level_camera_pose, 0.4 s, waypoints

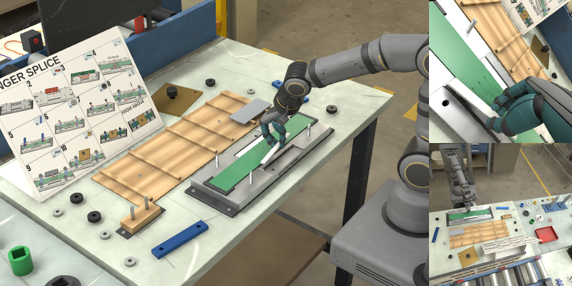R 137 897 1254, 26 96 -6, -73 24 64, 9, tips 13 27 105, 21 48 106, 6 50 105. Base. Camera 953, -1 58 81, 100 2 0
R534724563526596494427524564009t500500500i500500500m500500500 B500500500

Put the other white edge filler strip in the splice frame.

R534727563526596495432522570000t503513496i498491497m500495498
